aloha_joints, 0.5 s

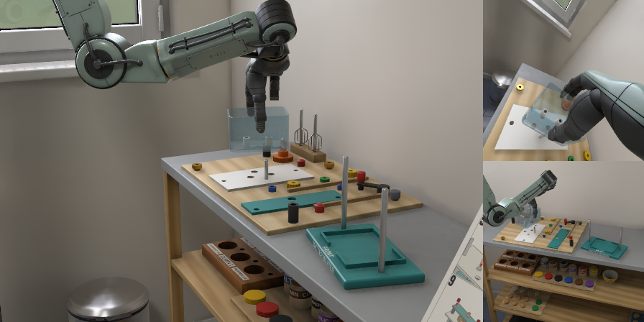R joints 24 12 97 46 -110 -83, 518 -38 153, 3 11 -99, 26 96 11, 84, tips 20 5 149, 31 107 150, 8 107 150, -14 51 67. Torso joints 828. Camera 3 -1412 477, 31 91 -28, 94 -33 -1
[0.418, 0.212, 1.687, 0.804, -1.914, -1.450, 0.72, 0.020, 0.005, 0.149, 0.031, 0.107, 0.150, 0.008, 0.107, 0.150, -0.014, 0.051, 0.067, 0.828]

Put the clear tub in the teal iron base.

[0.643, 0.257, 1.748, 0.798, -1.896, -1.273, 0.60, 0.023, 0.053, 0.141, 0.029, 0.083, 0.149, 0.007, 0.082, 0.146, -0.014, 0.051, 0.068, 0.828]
